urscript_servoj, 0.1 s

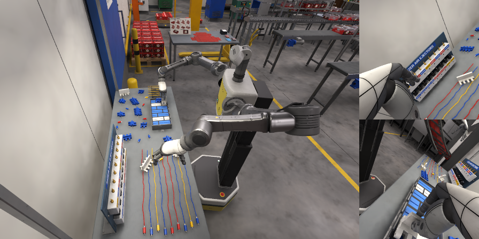R joints 53 72 -60 98 123 -67 -78, 557 -318 115, -1 7 -100, -22 97 7, 0, tips 17 40 134, 18 58 135, 7 49 68, -11 46 60. L joints 49 140 -54 132 114 -36 15, 404 538 404, 0 0 -100, -100 0 0, 104, tips 9 10 133, 25 -112 135, 6 -113 135, -11 -113 131. Torso joints 817. Base. Camera 364 990 1066, 2 -74 -68, -100 -8 5
servoj([0.9182, 1.2500, -1.0427, 1.7141, 2.1457, -1.1676, -1.3534]) # right
rq_move(255) # right
set_thumb([0.017, 0.040, 0.134]) # right
set_index([0.018, 0.058, 0.135]) # right
set_middle([0.007, 0.049, 0.068]) # right
set_ring([-0.011, 0.046, 0.060]) # right
servoj([0.8496, 2.4434, -0.9421, 2.3028, 1.9851, -0.6257, 0.2641]) # left
rq_move(0) # left
set_thumb([0.009, 0.010, 0.133]) # left
set_index([0.025, -0.112, 0.135]) # left
set_middle([0.006, -0.113, 0.135]) # left
set_ring([-0.011, -0.113, 0.131]) # left
set_torso([0.817])
set_base([0.000, 0.000, 0.0000])

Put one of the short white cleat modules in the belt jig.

servoj([0.9087, 1.2406, -1.0451, 1.7065, 2.1377, -1.1612, -1.3605]) # right
set_thumb([0.019, 0.059, 0.127]) # right
set_index([0.021, 0.040, 0.127]) # right
